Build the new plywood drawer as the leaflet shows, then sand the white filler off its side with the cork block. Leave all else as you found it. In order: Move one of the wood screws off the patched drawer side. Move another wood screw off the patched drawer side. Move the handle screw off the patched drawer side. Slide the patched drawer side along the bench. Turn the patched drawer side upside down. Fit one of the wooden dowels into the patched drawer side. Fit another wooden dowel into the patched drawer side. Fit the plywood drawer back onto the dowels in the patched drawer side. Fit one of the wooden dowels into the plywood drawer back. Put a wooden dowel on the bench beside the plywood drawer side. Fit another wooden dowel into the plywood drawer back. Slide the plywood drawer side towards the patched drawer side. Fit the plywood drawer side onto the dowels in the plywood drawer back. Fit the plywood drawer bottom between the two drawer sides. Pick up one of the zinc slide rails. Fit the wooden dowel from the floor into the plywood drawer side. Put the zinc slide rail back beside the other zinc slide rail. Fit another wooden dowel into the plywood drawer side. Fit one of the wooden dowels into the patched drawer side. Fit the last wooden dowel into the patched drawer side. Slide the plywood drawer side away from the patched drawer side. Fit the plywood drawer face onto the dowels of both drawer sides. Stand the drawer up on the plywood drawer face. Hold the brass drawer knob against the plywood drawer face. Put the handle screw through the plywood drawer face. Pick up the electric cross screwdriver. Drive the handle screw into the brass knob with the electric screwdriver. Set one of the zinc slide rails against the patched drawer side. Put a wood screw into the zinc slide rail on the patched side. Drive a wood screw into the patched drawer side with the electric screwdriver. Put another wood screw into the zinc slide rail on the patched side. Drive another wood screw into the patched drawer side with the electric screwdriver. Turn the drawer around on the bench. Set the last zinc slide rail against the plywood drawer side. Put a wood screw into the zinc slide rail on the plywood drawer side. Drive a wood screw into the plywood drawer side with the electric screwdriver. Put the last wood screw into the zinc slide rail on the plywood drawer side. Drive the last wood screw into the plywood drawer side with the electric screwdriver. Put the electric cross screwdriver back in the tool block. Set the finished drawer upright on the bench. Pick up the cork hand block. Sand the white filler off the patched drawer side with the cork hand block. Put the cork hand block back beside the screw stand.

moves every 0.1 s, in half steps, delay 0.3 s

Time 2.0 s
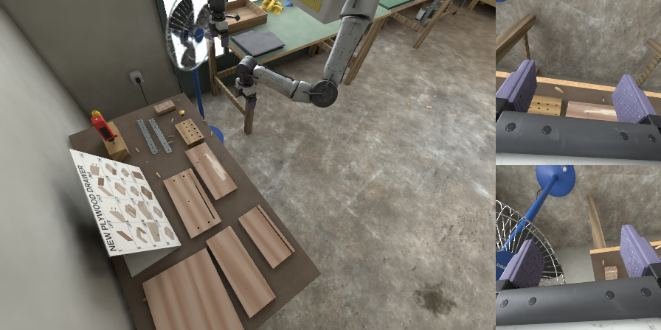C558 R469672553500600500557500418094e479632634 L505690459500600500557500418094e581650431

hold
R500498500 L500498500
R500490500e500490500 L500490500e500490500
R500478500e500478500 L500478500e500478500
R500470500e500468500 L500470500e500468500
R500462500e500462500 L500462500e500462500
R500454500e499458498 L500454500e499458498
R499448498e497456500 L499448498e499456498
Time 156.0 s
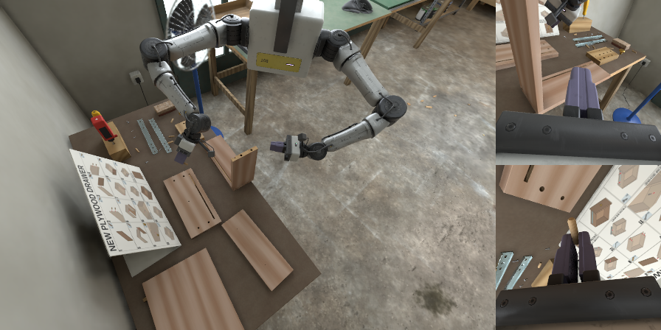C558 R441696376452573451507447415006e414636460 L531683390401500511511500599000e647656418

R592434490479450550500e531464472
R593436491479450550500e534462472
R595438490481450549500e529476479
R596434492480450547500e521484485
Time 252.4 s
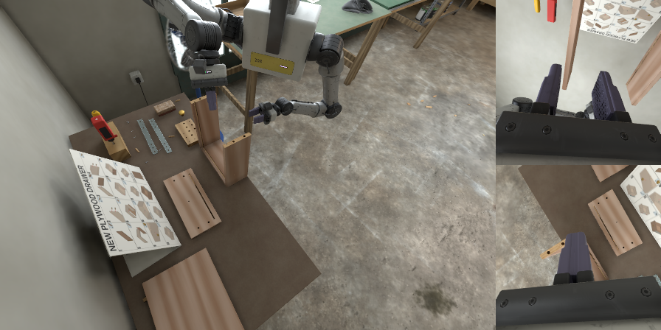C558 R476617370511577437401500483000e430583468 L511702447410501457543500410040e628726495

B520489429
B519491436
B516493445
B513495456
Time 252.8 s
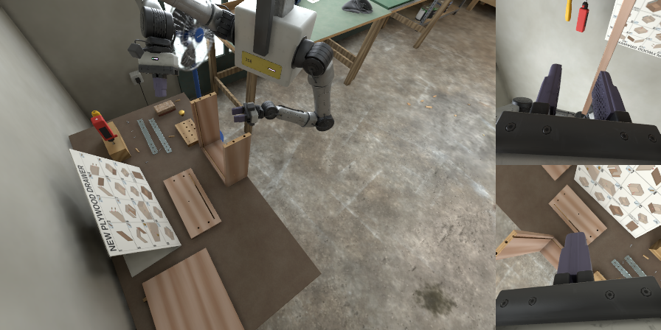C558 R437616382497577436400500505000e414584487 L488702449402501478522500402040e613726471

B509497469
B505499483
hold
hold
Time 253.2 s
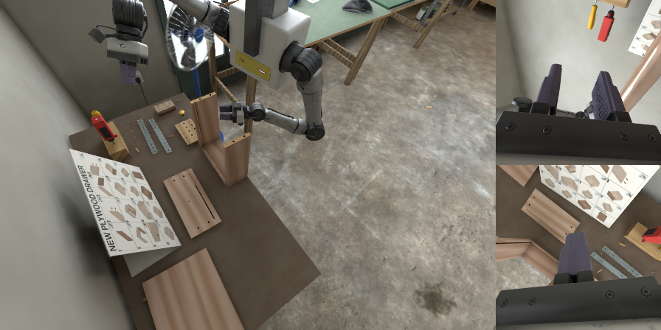C558 R413616395487577437402500520000e406584503 L473702453400501494506500400040e599726454

hold
hold
hold
hold
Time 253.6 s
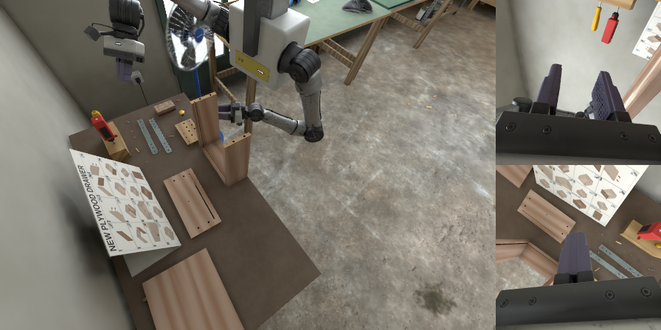C558 R411617396486577437402500522000e405584506 L472702453400501495505500400040e596726451

hold
hold
L512512486500500493500
L528528470501500484500
L544544452501500477500
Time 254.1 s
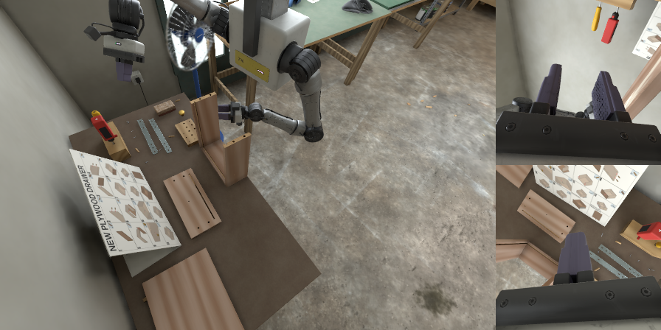C558 R411617396486577437402500522000e405583506 L472702453400501495505500400040e596726451

L555556440501500472500
L559560432502500469500
L561554428501500467500
L562548425500500466500
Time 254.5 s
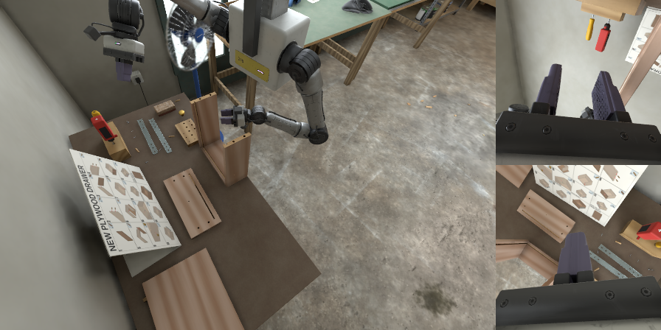C558 R410617396486577437402500522000e405583506 L477708448401511496504500400040e602722444

L563542424500500466500
L565536423498500464500
L566528421497500462500
L569518422496504461500
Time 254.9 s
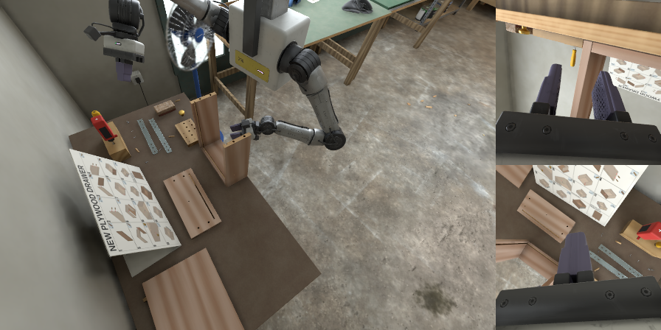C558 R411617396486577437402500522000e405583506 L491720432406534496504500400040e615709425

L572508422493508460500
L576498427491516457500
L577488436490526453500
L568472447486538453500
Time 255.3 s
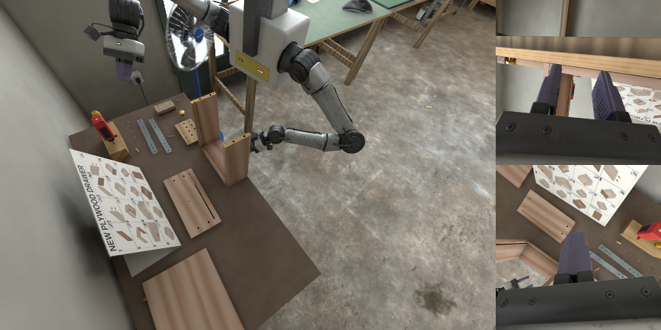C558 R411617396486577437402500522000e405583506 L505726416419558496502497400040e623689406

L558456457486546458500
L543434464492542469500
L534418465497532480500
L530410466498524487500
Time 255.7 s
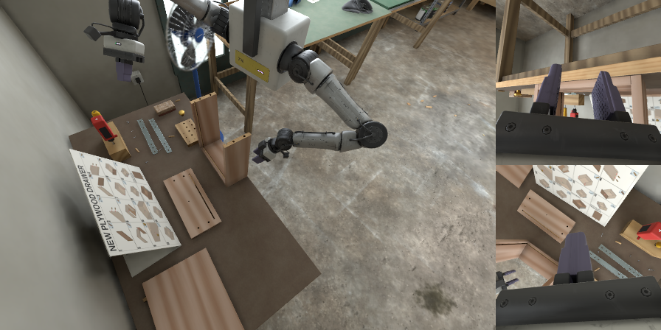C558 R411617396486577437402500522000e405583506 L521723402442582503482490402040e625661391

L528406467498518491500
L527410465501512494500
L528418460505504496500
L529432441509494498500
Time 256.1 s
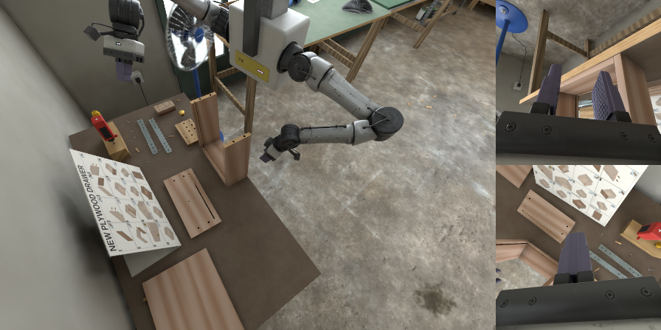C558 R411617396486577437402500522000e405583506 L528709395458590510459492409040e627643389

L527448425510484500500
L522462432508484501500
L514476448506488501540
L496496458504492499540
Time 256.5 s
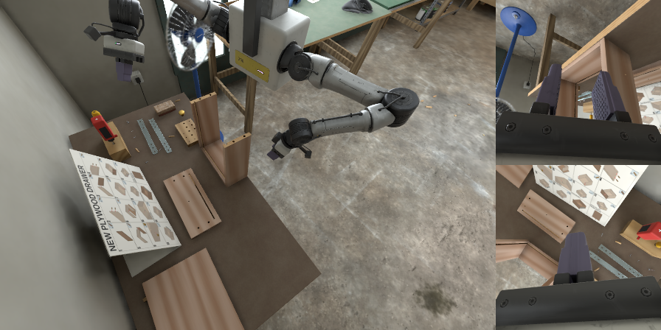C558 R411617396486577437402500522000e405583506 L535689384463592515454496411040e631627394

L476512458502498499540
L457526445500500500540
L444532430500500500540
L437536425
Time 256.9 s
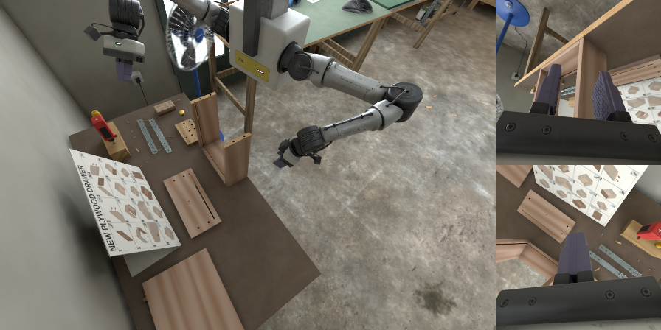C558 R411617396486577437402500522000e405583506 L538683372461591516463500407045e631626394

L436536423498500501500
L435536421492500503500
L435536419485502506500
L434536417468504514500e443544483
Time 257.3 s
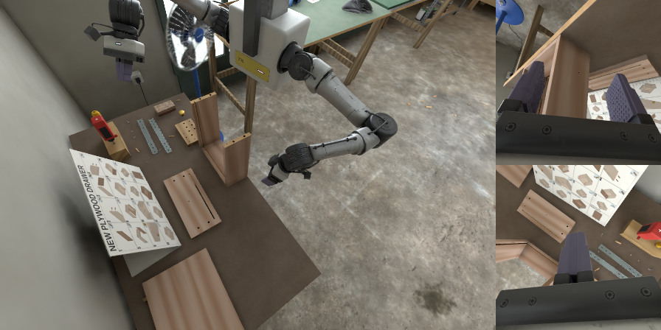C558 R411617396486577438402500522000e405583506 L528689358461590517462501407081e620653385

L434534414451508521500
L436534413441510528500
L433532413438510531500
L433530413435510530500
